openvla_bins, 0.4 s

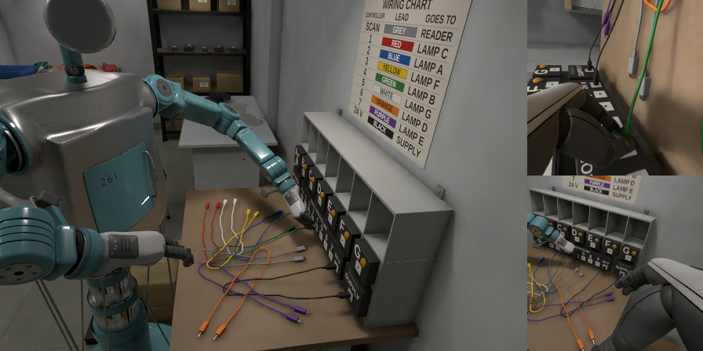R -194 151 561, -8 52 85, 97 -16 19, 96, tips 15 -12 123, 21 106 124, 4 106 125. L 159 162 1074, 64 65 41, -11 -45 89, 0, tips 22 -37 124, 17 -58 125, 7 -45 63. Base. Camera 692, 3 -89 -46

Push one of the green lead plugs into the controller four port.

128 128 128 128 128 128 255 128 128 128 128 128 128 128 128 128 127 128 128 128 128 128 0 128 128 128 128 128 128 128 128 128 128 128 128
